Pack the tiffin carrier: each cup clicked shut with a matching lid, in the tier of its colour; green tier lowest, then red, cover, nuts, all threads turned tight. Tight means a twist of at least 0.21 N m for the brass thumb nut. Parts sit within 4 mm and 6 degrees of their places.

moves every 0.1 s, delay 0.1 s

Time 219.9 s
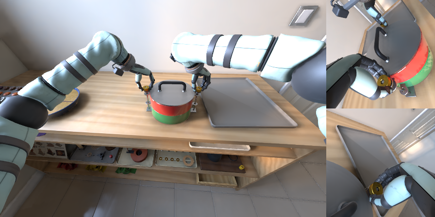C544 R537570353500600500592500539022t513522604i520558606m505557606e566522289 L479570357500600500411500454023t512479605i520444605m505442606e412549296 E504529

R500499499500462500500t499498500i500502500m500502500 L500498499500464500500t500502500i499497500m500498499
R500499499500454500500t500497500i500502500m500503500 L500498499500457500500t500503500i500497500m500498500
R500499499500449501500i500502499m500503499 L501499499500454500500i500497500m500498500
R501499499500448500500t500498500 L501499500500454500500t500502500
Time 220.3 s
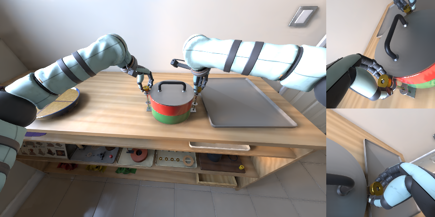C543 R537570353500600500560500580028t512520604i520561606m505560606e582528287 L479570357500600500444500417029t512481605i520440605m505439605e409544294 E504529

R501498499500448500500 L500498500500453500500i500499500
R501498500500448500500 L500498499500453500500
R501499500500448500500t500499500 L501498498500453500500
R501499499499448501500i500499500m501500500 L500498499500453500500
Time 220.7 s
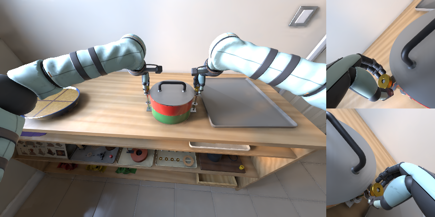C543 R537570354501600500485500599031t512518604i520562605m505561605e596539283 L479570357500600500511500401032t512483605i520439605m505438605e417534296 E504529

R500499499499448501500 L500498499500453500500
R499499500500447501500 L500498499500453500500
R499499499500447500500 L500498498500457501500
R498499499500448500500 L499498498500465501500
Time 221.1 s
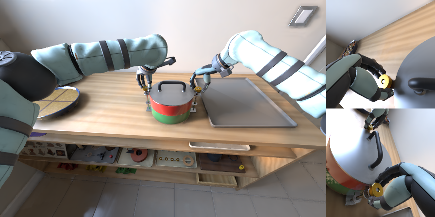C543 R537570354500600500419500559031t512518604i520561605m506561605e595548284 L479570358501600500573499432032t512483605i520439605m505438605e434525298 E504529

R498499499501452500500 L499497498500477500500
R497498498501460500500 L499498498501490500500
R497498497501474499500
R498498497501488498500 L499498498500500500500
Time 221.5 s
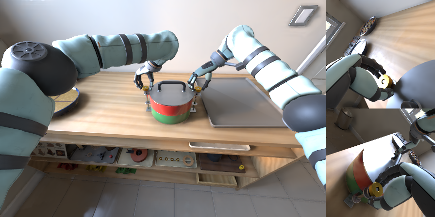C544 R536570354498600500400498492031t512517604i520561605m506561605e578546291 L479570357500600500593500463032t512483605i520439605m505438605e446522296 E504529

R500498497
hold
hold
hold
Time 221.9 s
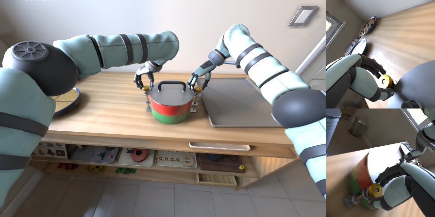C544 R536570354500600500402500482031t512517604i520561605m506561605e574544292 L479570357500600500593500463032t512483605i520439605m505438605e446522297 E504529

hold
R499498497 L498499498
R499498497
hold
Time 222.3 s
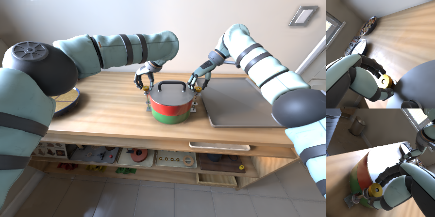C544 R536570354500600500402500482031t512517604i520561605m506561605e574544292 L479570357500600500593500463032t512483605i520439605m505438605e446522297 E504529

L499499499
hold
R499498498500501500500t500503500i500498500m500498500 L500499498500501500500t501497500i500502500m500503500
R500498498500504500500t500505500i500496500m500496500 L500499498500504500500t501494500i500505500m500505500
R501499498500509500500i500496500m500496500 L500499498500509500500
R500499497500521500500t500499500i500496500m500496500 L500499498500520500500t500499500i500499500m501500500
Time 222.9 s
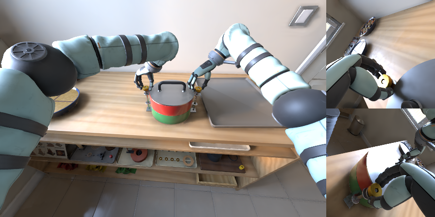C544 R536570354500600500401500485028t512519604i520560605m506560605e575544292 L479570357500600500592500460028t513481605i520441605m505440605e445522297 E504529

R499498497500532500500t501504499i500499500m500499500 L500499498500532499500t500494498i499501499m500501499
R500498498500542500500t502512497i499497499m500497499 L500498498500540499500t501487497i499505499m500505498
R500498498500550501500t502519495i499494498m499494497e534506485 L499498498500544500500t501485496i499507499m500507498
R499498498501552501500 L499498498500545500500t501489497m500506498
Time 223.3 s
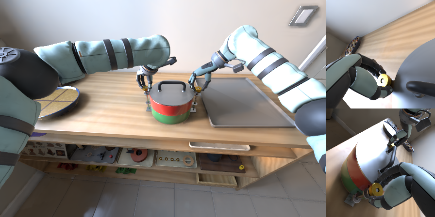C544 R537570354501600500404501530024t512521604i520557605m506557605e589548287 L479571357500600500566500425024t513478604i520441605m505441605e432525297 E504529

R499498498501552501500t503518495i499492498m500492497 L499498499500545499500t501487496i499507498m500507498
R499498498500552501500 L500498499500546499500t501489497i499506498m500506498
R499498498500552500500t504517495i499491498m500492498 L500498498500546500500t501490497m500505498
R499498498500553500500 L500498498500546500500i500505499
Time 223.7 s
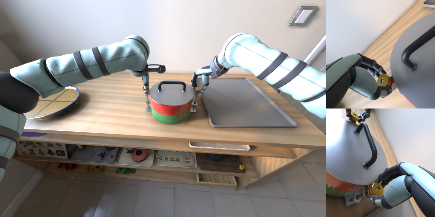C543 R537570354500600500454500589021t510522604i520557605m506556604e598544282 L479571357500600500504500400023t513477604i519442605m505442605e415535296 E504529

R499498498500553500500 L500498498500546500500
R499498498500553500500 L500498498500546500500t501488497
R499498498500553500500 L500498499500545500500t501487496i499506498m501506498
R499498498500553499500 L500497498500538500500t501485495i499507498m500507497
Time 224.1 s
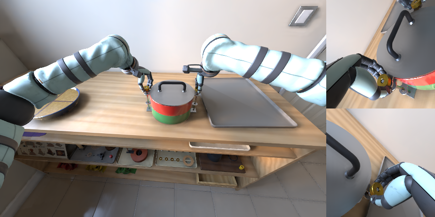C544 R537571354499600500531501595021t510523604i520557605m505557605e590533285 L479571357500600500439500421023t513477604i520442605m505442605e409544294 E504529

R499498498500551499500 L501498498501530500500t501484495
R499497498500544499500 L501497498501517500500t501483495i499509498m500509497
R500497498500534499500t506517496 L501497498500506500500
R500497497500519499500
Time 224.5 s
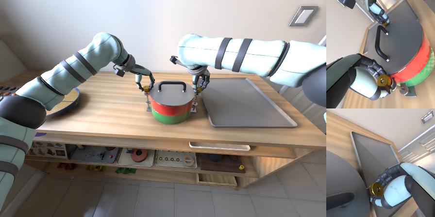C544 R537571354499600501587500549021t510523604i520557605m505557605e571524288 L479571357500600500411501454022t513477604i520442605m504443604e412549295 E504529

hold
R500497498499501500500t504515496
Rt503513496i498492498m500493497
Rt503512496i498493498m500494497
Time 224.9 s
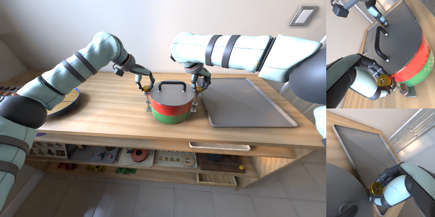C544 R537570353500600500594500534021t512523604i520557605m505556605e565522289 L479571357500600500411500455022t513478604i520443605m505443605e412549295 E504529

R500498498500499500500t502508498i499495499m500496499 L501497498500499500500t501486496i499506498m500506498
R500498498500496500500t501503500i500498500m500498500 L501498498500496500500t500495499i500502499m500502499
R500498498500491500500t500500501i501500500m500501500 L501498498500491500500t500501500i500499500m500499500
R500499498499479500500t500499500i500501500 L501498499500479501500t500501500i500499500m500499500
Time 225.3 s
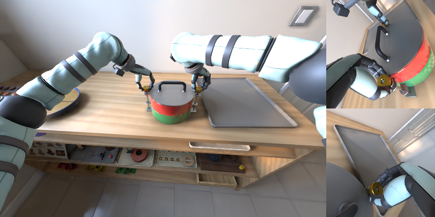C544 R537570353500600501593500536022t512522604i520558606m505557605e566523289 L479571357501600500412500453023t513478604i520443605m505443605e411548295 E504529

R500499498499467500500t500498500i500501500m500502500 L500498499500468501500t501501500i500498500m500498500
R501499499500457501500t500497500i500502500m500502500 L501498499500461500500t501502500i500497500m500498500
R501499499500451501500t500496500i500503500m500503500 L501499499500457500500m500498500
R501498499500449500500m500503500 L501498499500454500500i500499500
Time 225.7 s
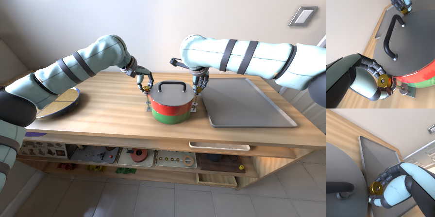C543 R537571353500600500567500574027t512520605i520561606m505560605e579527288 L479571357500600500440500420028t512480604i520440605m505440605e409544294 E504529

R500498499500448500500 L500498499501454500500t500502500
R501499500500447500500i500499500m500500499 L500498499501454500500
R501499500500447500500m500499500 L500498499500454500500
R501499499500448501500 L500498499499454500500i500499500m501499500
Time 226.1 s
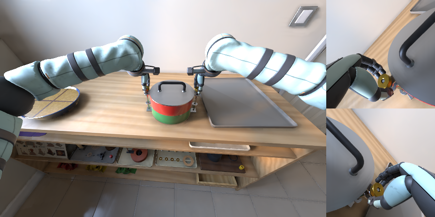C543 R537570354501600500495500600032t512517605i520563606m505562605e595539283 L479571357500600500505500400031t513482604i520439605m505439605e415535296 E504529

R501499499499448501500 L500499499500454500500
R500499500499448500500 L500498499500454501500
R498499500500447500500 L500498499500455501500
R498499499500447500500 L500498498500461500500
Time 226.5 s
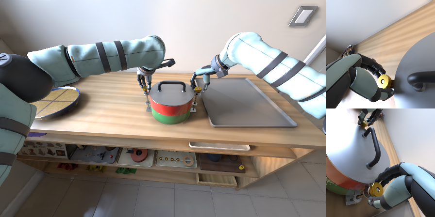C543 R537570354501600500426501567031t512517605i520562606m505561605e596547283 L479571358500600500567500426032t512483604i520438605m506438605e432526298 E504529

R498498499500449500500 L499498498500471500500
R498498498501456500500 L499498498500484500500
R498498497501466500500
R498498497500481499500
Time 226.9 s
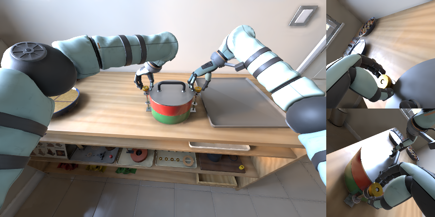C544 R537570354499600500400499499031t512517605i520562606m505561605e580547290 L479571358500600500593500462032t512483604i520438605m506438605e446522297 E504529

R499498497500494499500 L499498498500500500500
hold
hold
hold
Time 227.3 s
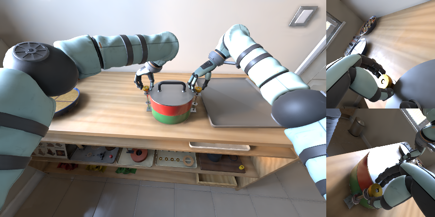C544 R537570354499600500402499482031t512517605i520562606m505561605e574545292 L479571357500600500593500463032t512483604i520438605m506438605e447522297 E504529

hold
R499499498500504499500t500506500i500494500m500495500 L498499497500504500500t500495500i500503500m500504500
R499499497500510500500 L498498496500510500500
R500498497500521500500t500505500i500494500m500495500 L499498497500521500500i500503500m500504500
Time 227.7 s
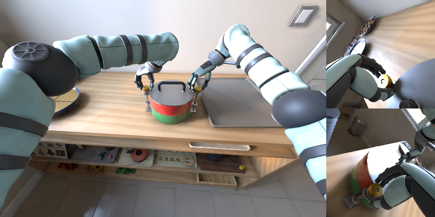C544 R536570354500600500401500485029t512518605i520560606m505560605e574545292 L479571357500600500592500461030t513482604i520439605m506439605e445522297 E504529

R500498497500532500500t501509498i499495499m500497499 L500498498500532500500t500501500i500503500m500504500
R499498497501541500500t504524492i498488496m500490496 L499499498500540499500i500503500m500499500
R499498498501547500500t506536483i497482493m499484492 L499499498500545499500t500493499i500501500m500503499
R498498498500550501500t507534484 L499498498500548499500t502476493i499509498m499510496
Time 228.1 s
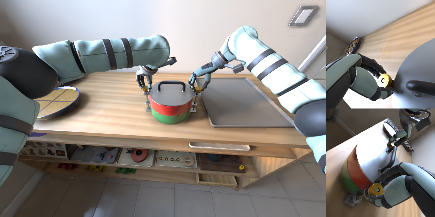C544 R537571354501600500404501529021t510522604i520556606m505556605e589549287 L479571357500600500566500425026t513481604i520442605m506442605e431525297 E504529

R498498498500551501500t507531486i498484494m499487494 L499498498500548500500t504464483i498517494m499518492
R498498499500550500500t508529488i498485495m500488495 L499498499500548500500t503470487i498517495m499516493
R498498499500550500500t508526490i498487496m501490496 L500498499500548500500t502473489m500515494
R498498498501551500500t508522492i498489496m501492497 L500498499500548500500
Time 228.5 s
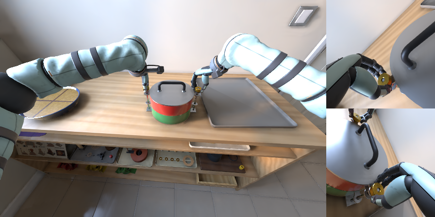C543 R537571354501600499450501587019t509523604i521555605m504555604e598544282 L479571357500600500500500400020t514475604i520441605m505444605e414535295 E504529

R499498498501551500500t508518494i498491497m500493497 L501498499500548500500t502471487m500515494
R499498499500551500500t509516496i498492498m499494498 L501498498500549499500t501469485i498518494
R499497499500551500500t509515496m499493498 L502498498500546499500t500468485m500515494
R499497499500551499500t510518494i498491497m500492497 L502498497500529500500t497469486
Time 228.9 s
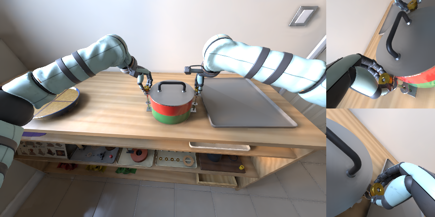C544 R537571354499600499524501597021t508523604i520555605m505557605e591534284 L478571357500600500434500425019t518475604i520441605m504445605e408545294 E504529

R499498498500551499500t510519494m500491497 L503498496500511500500t494471487m501512494
R500497498500551499500t511522492i498489496m500490496 Lt491474488i498517494m501510495
R500497498500548499500t513527490i498487496m499487495 Lt489476490i499515495m501508496
R499496498501530499500t514529488i497485495m499485494 Lt488479492i499515496
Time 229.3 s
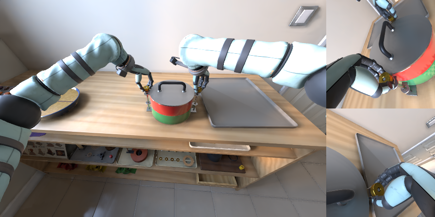C544 R537571354499600499584501554020t507523603i520555605m505557605e572524288 L478571357500600501418501443018t522475604i519441605m503447604e410547294 E504529

R499496498501511499500 Lt487480492i499514496m502508497
Rt517527489 Lt486480492
Rt517524490i498487495m499486494 Lt486480492i499513497m502509496
Rt518522492i498488496m499488495 Li499510498
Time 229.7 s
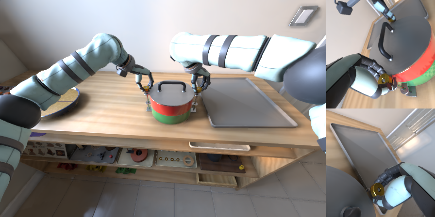C544 R536571354500600501595500530019t505524603i520555605m505557605e563523289 L479570357501600501418501443019t518476604i520443605m504444605e409547294 E504529

Rt518519493i498489496m499489495 Lt489480492i499509498
R500497498t517518494i497490497m500490496 Li499508498m501510496
Rt516517495 L501498498t489481493
Rt515517495
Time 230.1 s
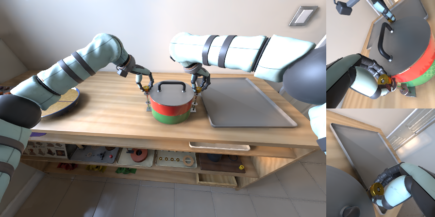C544 R536571354500600500595500530020t507524604i521555605m505557605e563523289 L479571357500600501418501443020t516476604i520444605m505444605e409547295 E504529

hold
Rm499490496 Lt490480492m500510496
Rt516520493i498488496m499489496
R499497498500499500500t509510498i499494498m499494498 L500498499500499500500t494490497i500503499m500505498
R499497498500495500500t500499500i499500500m501500500 L499498500500496500500t500501500i500500501m501500500
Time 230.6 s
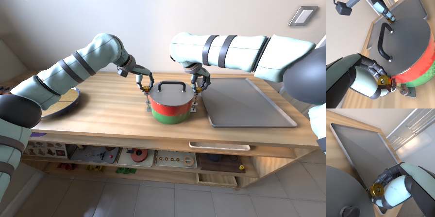C544 R537571354500600500595500530020t507524604i521556605m505557605e563523289 L479570357500600500418500443020t515477604i520444605m505444605e410547295 E504529

R499498498499486500500i499501500m501501500 L499498500500487500500i500499500m500499500
R499498498499474500500t500498500i500501500m500501500 L499499499500474500500t499501500i500498500m500498500
R500498498500465500500t500498500i500501500m500502500 L499499498500462500500t499501500m500498500
R500498498500459501500t500497500i500502500m500502500 L500498498500454500500t499502500i500497500m500498500
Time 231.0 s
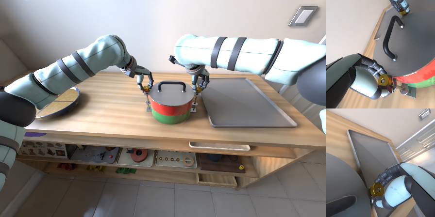C543 R536571354500600500582500557025t507522604i521559606m505560605e570524289 L479571357500600500438500422025t516479605i520442605m505441606e408545294 E504529

R500498499500456501500t500496500i500503499m500503499 L500498498500450500500t499504500i499496500m500497500
R500499499500456500500m500503499 L500498499500448500500t498504500i499496500
R501499498500456500500t502497500i500501500m500501500 L501498499500447500500i500499500m500499500
R501499498500455500500t504498500m500499500 L501498498500447500500t498501500
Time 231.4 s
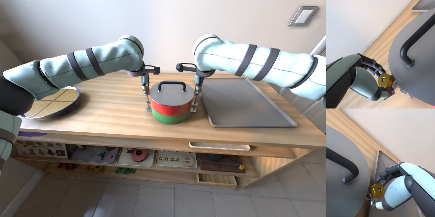C543 R536571354500600500530500595032t507518604i521562605m505563605e587532286 L479571357500600500509500400032t514483605i520437606m505438606e414535295 E504529

R501499499500455501500t504499501 L501498498500448501500
R501499499500455501500t503500501i499500500 L501498498500448501500
R500499499500459500500t502500500 L501497498500452500500
R500499499500467500500t502500500 L500497498500460500500
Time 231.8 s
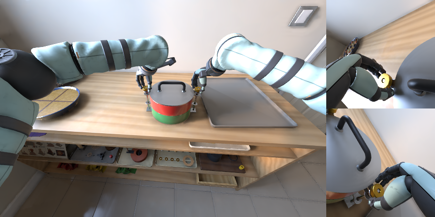C543 R536571354500600500464500593032t511517604i520562605m505562605e597541282 L479571357500600500576500435033t513483605i520438606m505438606e433525297 E504529

R499499498500478501500 L500498498500474500500
R499498498500490500500 L499498498500489500500
hold
R498498499
